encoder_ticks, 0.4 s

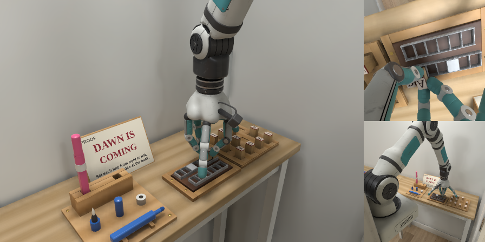R joints -3 51 98 0 32 -32, 599 30 52, -2 0 -100, 82 57 -1, 12, tips 0 -15 147, 111 -36 129, 6 9 145, -10 13 146, -109 -36 131. Torso joints 767. Base. Camera 118 361 420, 78 -43 -45, -47 -88 1
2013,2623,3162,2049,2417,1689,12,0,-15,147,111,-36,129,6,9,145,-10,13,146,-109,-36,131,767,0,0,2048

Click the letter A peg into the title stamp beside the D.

2013,2641,3153,2049,2408,1690,0,0,2,136,111,-36,130,3,7,144,0,-10,130,-111,-37,129,767,0,0,2048
